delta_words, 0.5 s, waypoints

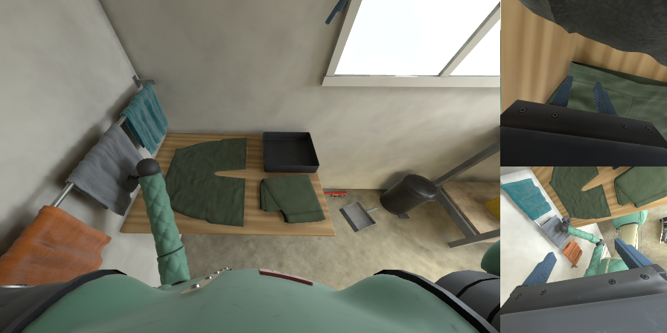R 148 72 561, -51 85 -17, 85 46 -27, 110. L -473 748 427, -26 96 6, 2 -5 100, 40. Base. Head 0 52. Camera 1606, 0 79 61, 100 0 0

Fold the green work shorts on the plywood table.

R left 91 down 66 near 12 tipnear 21 cw 15 tipleft 19 L right 0 B500500500
